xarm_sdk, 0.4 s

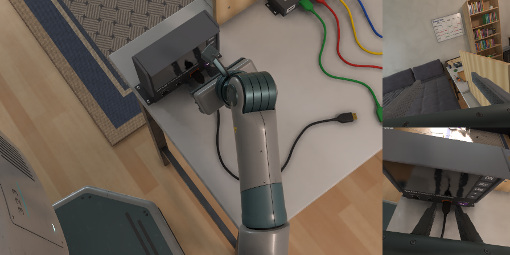R 494 153 24, -7 63 -78, 99 11 0, 46. L 557 460 413, 99 -4 -13, -6 -99 -14, 128. Camera 276 -298 1007, 14 34 -93, 87 -50 -6
right.set_servo_cartesian([493.7, 153.4, 23.8, 180.0, -39.2, 96.1])
right.set_gripper_position(306)
left.set_servo_cartesian([556.5, 459.6, 412.7, -133.3, -79.0, -49.4])
left.set_gripper_position(850)

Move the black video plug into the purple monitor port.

right.set_servo_cartesian([493.5, 152.2, 23.6, 179.9, -39.2, 96.1])
right.set_gripper_position(0)
left.set_servo_cartesian([556.6, 459.6, 412.7, -132.9, -79.0, -49.7])
